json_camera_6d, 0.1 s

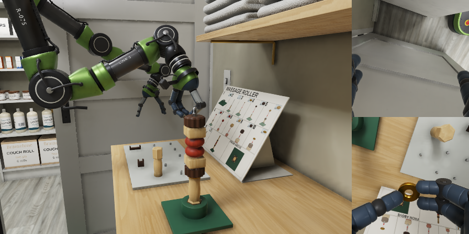R 36 2 761, 8 95 29, -65 -17 74, 15, tips 0 -17 128, 12 15 130, -12 15 130. L -133 -23 1353, 1 98 22, -89 11 -45, 126, tips 0 75 145, 12 -74 147, -12 -74 147. Base. Camera 378, -1 -98 -22
{"right": {"position": [0.036, 0.002, 0.761], "rotation": [-0.757, 0.247, -0.606, -0.649, -0.169, 0.742], "gripper": 0.015, "thumb": [0.000, -0.017, 0.128], "index": [0.012, 0.015, 0.130], "middle": [-0.012, 0.015, 0.130]}, "left": {"position": [-0.133, -0.023, 1.353], "rotation": [0.463, 0.188, -0.866, -0.886, 0.108, -0.450], "gripper": 0.126, "thumb": [0.000, 0.075, 0.145], "index": [0.012, -0.074, 0.147], "middle": [-0.012, -0.074, 0.147]}, "base": [0.000, 0.000, 0.000]}

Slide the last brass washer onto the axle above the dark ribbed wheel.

{"right": {"position": [0.038, -0.041, 0.699], "rotation": [-0.756, 0.239, -0.609, -0.649, -0.154, 0.745], "gripper": 0.001, "thumb": [0.000, -0.014, 0.127], "index": [0.012, 0.013, 0.129], "middle": [-0.012, 0.013, 0.129]}, "left": {"position": [-0.132, -0.023, 1.353], "rotation": [0.463, 0.189, -0.866, -0.886, 0.108, -0.450], "gripper": 0.126, "thumb": [0.000, 0.075, 0.145], "index": [0.012, -0.074, 0.147], "middle": [-0.012, -0.074, 0.147]}, "base": [0.000, 0.000, 0.000]}
